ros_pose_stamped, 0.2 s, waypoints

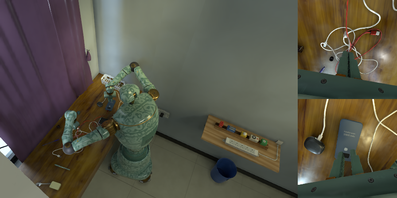R 445 -57 352, 1 -1 -100, -58 -81 0, 16. L 402 377 373, -1 -1 -100, -99 -11 1, 2. Base. Camera -570 743 2120, 35 -50 -80, -71 -69 12
right_pose: {position: {x: 0.4452, y: -0.0568, z: 0.3521}, orientation: {x: 0.952, y: -0.306, z: 0.004, w: 0.004}}
right_gripper: {position: 0.0157}
left_pose: {position: {x: 0.4019, y: 0.3770, z: 0.3733}, orientation: {x: 0.743, y: -0.669, z: 0.001, w: 0.004}}
left_gripper: {position: 0.0018}
base: {forward: 0.0000, left: 0.0000, turn_left: 0.000}

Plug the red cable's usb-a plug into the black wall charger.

right_pose: {position: {x: 0.4453, y: -0.0569, z: 0.3521}, orientation: {x: 0.952, y: -0.306, z: 0.004, w: 0.004}}
left_pose: {position: {x: 0.4141, y: 0.3742, z: 0.3718}, orientation: {x: 0.761, y: -0.649, z: 0.000, w: 0.005}}
left_gripper: {position: 0.0030}
